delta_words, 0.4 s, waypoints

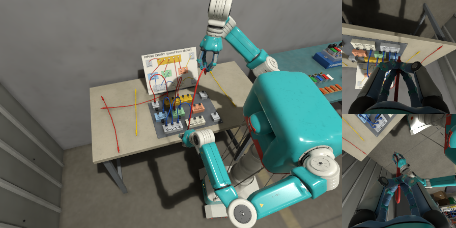R 146 487 618, -10 95 -29, 39 -23 -89, 1, tips 0 -3 120, 6 0 123, 0 12 121, -12 0 121. L 74 843 501, -30 82 48, -34 38 -86, 4, tips 0 6 121, 7 0 122, 0 -11 123, -10 0 123. Base. Camera 1075, 1 79 62, 100 -1 0

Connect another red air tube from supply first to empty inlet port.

R near 1 tipaway 0 close 1t500515489i471500476m500477484r523500484 L up 16 ccw 1 close 4t500478482i465500467m500537466r537500465 B500500500
